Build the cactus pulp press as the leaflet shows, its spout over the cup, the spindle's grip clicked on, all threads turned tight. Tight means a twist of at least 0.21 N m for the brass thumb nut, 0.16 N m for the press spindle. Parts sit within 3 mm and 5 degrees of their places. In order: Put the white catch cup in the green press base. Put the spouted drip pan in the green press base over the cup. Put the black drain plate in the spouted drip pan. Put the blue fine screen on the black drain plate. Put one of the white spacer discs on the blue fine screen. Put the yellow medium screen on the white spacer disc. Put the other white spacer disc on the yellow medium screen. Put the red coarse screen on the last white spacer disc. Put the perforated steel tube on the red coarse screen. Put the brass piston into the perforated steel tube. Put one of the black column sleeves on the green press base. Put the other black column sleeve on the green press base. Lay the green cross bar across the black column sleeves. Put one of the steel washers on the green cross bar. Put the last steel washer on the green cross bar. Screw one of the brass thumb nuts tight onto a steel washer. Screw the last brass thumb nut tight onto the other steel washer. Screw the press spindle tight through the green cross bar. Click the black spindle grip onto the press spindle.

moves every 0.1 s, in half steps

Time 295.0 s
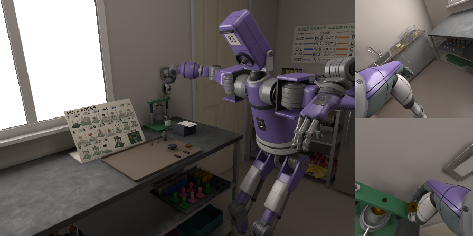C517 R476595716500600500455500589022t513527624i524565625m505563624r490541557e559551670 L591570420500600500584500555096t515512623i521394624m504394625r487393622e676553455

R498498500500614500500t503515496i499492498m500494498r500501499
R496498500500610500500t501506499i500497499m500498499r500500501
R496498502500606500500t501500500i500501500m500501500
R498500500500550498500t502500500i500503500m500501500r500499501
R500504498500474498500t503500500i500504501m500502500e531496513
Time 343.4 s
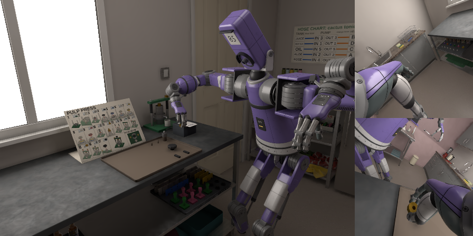C517 R501616610500600500533500406023t515526624i524563626m506565625r490542556e551559669 L591571420500600500584500555096t515512623i521394624m504394625r487393622e676553455

R465450554500538500500
R465450554500538500500e525506505
R465450554502538500500
R464448556502540500500
R463448554500538500500
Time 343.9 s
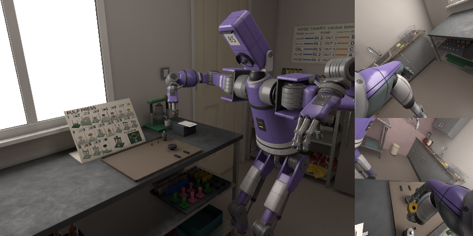C517 R491603624500600500498500400023t515526624i524563626m506565625r490542556e558559670 L591570420500600500584500555096t515512623i521394624m504394625r487393622e675553455

R463448554500538500500
R465448554500538500500
R465450554500538500500
R463450554502538500500e494500499
R463450554502538500500
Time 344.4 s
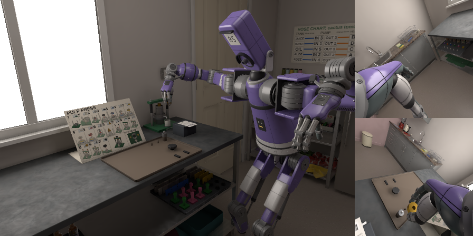C517 R482589639500600500463500407023t515526624i524563626m506565625r490542556e558558670 L591570420500600500584500555096t515512623i521394624m504394625r487393622e675553455

R463448554500538500500
R465448552500538500500
R463448554502540502500
R465454554502538502500
R465458554500538500500
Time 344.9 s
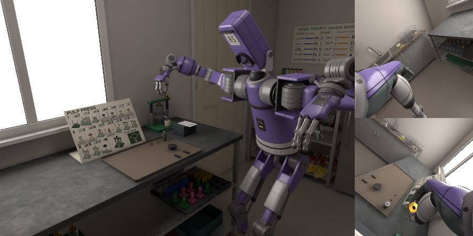C517 R472576653500600500433500426023t515526624i524563626m506565625r490542556e553555669 L591571420500600500584500555096t515512623i521394624m504394625r487393622e675553455

R465470554500538500500
R463484554502538500500
R463500554502538502500
R463514554502538502500
R463528554502538500500
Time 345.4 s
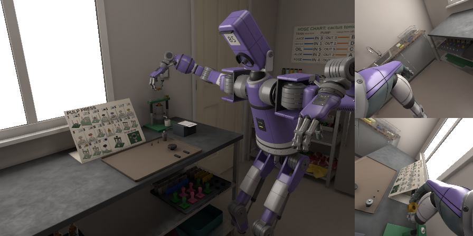C517 R463573668500600499412500453023t515526624i524563626m506565625r490542556e548554668 L591571420500600500584500555096t515512623i521394624m504394625r487393622e675553455

R464538556502540500500
R463542554502538502500
R465544554502538502500
R465542552502536502500
R469538545502532500500
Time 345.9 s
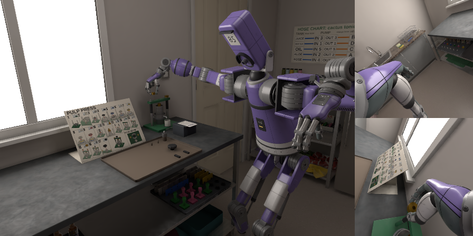C517 R453583682500600499401500487023t515526624i524563626m506565625r490542556e545554667 L591571420500600500584500555096t515512623i521394624m504394625r487393622e675553455

R474530537502526500500
R479524530502522502500
R486516522500516502500
R493510513500508500500
R497504506502504500500
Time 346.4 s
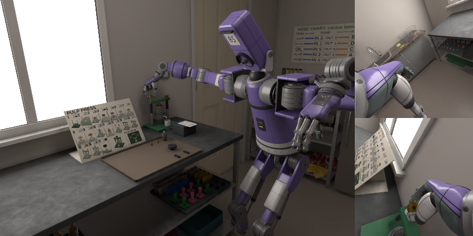C517 R449589689500600499400500504023t515526624i524563626m506565625r490542556e540554665 L591571420500600500584500555096t515512623i521394624m504394625r487393622e675553455

hold
hold
hold
hold
R500510498
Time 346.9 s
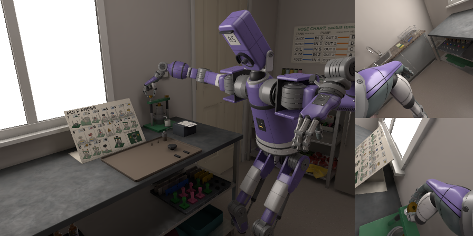C517 R448589690500600500400500505023t515526624i524563626m506565625r490542556e540554665 L591571420500600500584500555096t515512623i521394624m504394625r487393622e675553455

R500520498
R498522500
R500516502
R500508500
hold
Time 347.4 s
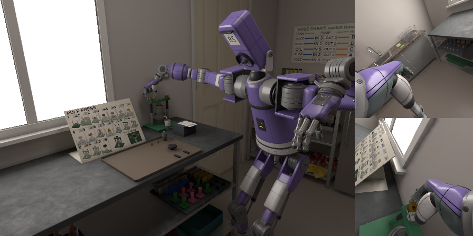C517 R448593689500600500400500505023t515526624i524563626m506565625r490542556e541554665 L591571420500600500584500555096t515512623i521394624m504394625r487393622e675553455

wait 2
R500502502t503519495i498489497m500491497r500501500
R500504502500506500500t503518495i498490497m500492497
R500504502500536500500t502514496i498492497m500493497e517500506
R500502502500570500500t501511497i498494498m500495498
R500502502500590500500t501509498i498495498m500496499
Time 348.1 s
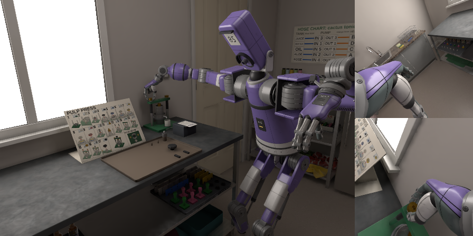C517 R448594689500600500405500530023t516526624i524563625m506565625r490543556e543554666 L591571420500600500584500555096t515512623i521394624m504394625r487393622e675553455

R500500502500602500500
R500500502500608500500t501513497i499492498m500494498
R500502502500614500500t501514497m500493498
R500502502500616500500t500508499i499495499m500496499
R500500502500614500500t500501500i499500500m499500500e398518432
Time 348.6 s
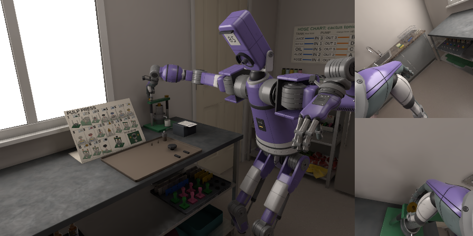C517 R448594690500600499473501596023t516525625i524563626m507565625r490543556e530556659 L591571420500600500584500555096t515512623i521394624m504394625r487393622e675553455

R500502500502570500500t500499500i500502500m500502500
R500500500502486500500i500503500m500503500
R502500500502414500500t500498500i500503500m500502500
R504498502500388500500t500497500i500503500m500503500
R502500500498384500500t499498499i500503500m500503500
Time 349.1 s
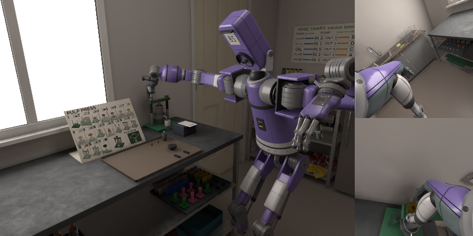C517 R449594690500600501456500590030t516522625i523567626m506568626r490543556e534555662 L591571420500600500584500555096t515512623i521394624m504394625r487393622e676553455

R498500496498386500500i500503500m500503500r500500501e564490532
R500498496498390502500t499506500i500497500m500495500r500497510
R500498500498400502500t499505501
R500496502498408504500
R498498500498466504500t500501500m500498499
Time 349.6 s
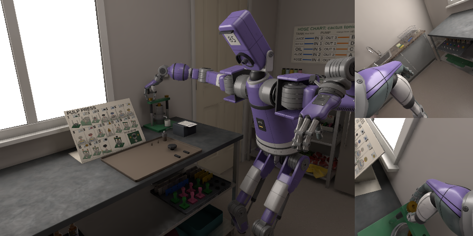C517 R449594690501600500402501518026t515526625i524568626m506566626r490540565e543554666 L591570420500600500584500555096t515512623i521394624m504394625r487393622e676553455

R498498498500536502500t500506498i499494498m500496498r501500500
R500498498500582500500t501513496i499492498m500494497r500500497e506500503
R500498498500598502500t502515496i499492498m500493498
R498498500500606502500t503518495i499490497m500491497r500500497
R498498500500612500500r500500497
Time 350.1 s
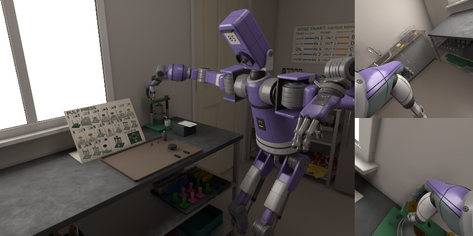C517 R449594690500600500432500574023t514527624i524566626m506564625r490540563e540554665 L591571420500600500584500555096t515512623i521394624m504394625r487393622e676553455

R498496500500616500500t502512497i499494498m500495498r500500498
R496496500500614502500t501503499i500499500m500499499r500500501
R498498500500588500500t501500500i500502501m500502500
R498498498502506500500t502500500i500503501m500503500
R498498500502428500500t502500500i500504500m500503500
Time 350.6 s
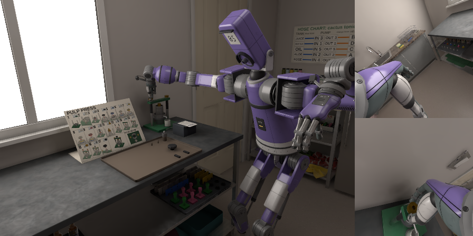C517 R448594690500600500497500600027t513524624i524566626m507566625r490540563e524557655 L591571420500600500584500555096t515512623i521394624m504394625r487393622e676553455

R502500502500392500500t501499500i500504500m500502500
R504500500498386498500t500499500m500502500e588484549
R502500498498386500500t500499499i500502500
R498500498498390502500t501502500i500495500m500497500r500500503
R498498502498396502500t501506499i499496499m500498499
